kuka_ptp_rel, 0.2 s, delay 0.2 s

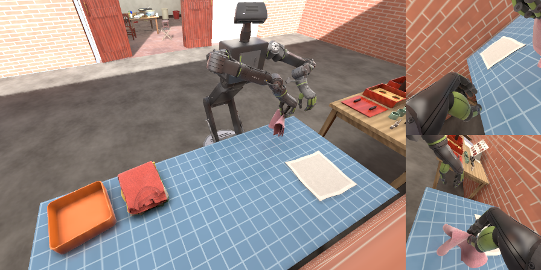R joints 111 28 -115 97 106 -36 3, 500 -10 992, 1 1 -100, 49 87 1, 2, tips 12 34 125, 21 50 126, 4 54 127, -12 47 122, -28 49 109. L joints 46 60 -54 134 30 -81 66, 449 222 932, 17 1 -99, -98 -2 -17, 26, tips 15 -26 124, 21 -67 125, 4 -68 125, -13 -68 121, -28 -70 109. Torso joints 407. Base. Camera 1078 -784 1607, -67 31 -68, 42 91 0

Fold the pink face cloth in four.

R: PTP_REL {A1 3.65, A2 0.09, A3 -3.47, A4 2.08, A5 -4.67, A6 1.26, A7 11.07}
R: GRIP(0.0)
R: SET_middle({middle_x -0.5, middle_y -1.4, middle_z 0.1})
L: PTP_REL {A1 -0.17, A2 0.00, A3 -0.09, A4 -0.05, A5 -0.22, A6 0.15, A7 0.06}
L: GRIP(25.8)
SET_torso({t1 1.2})
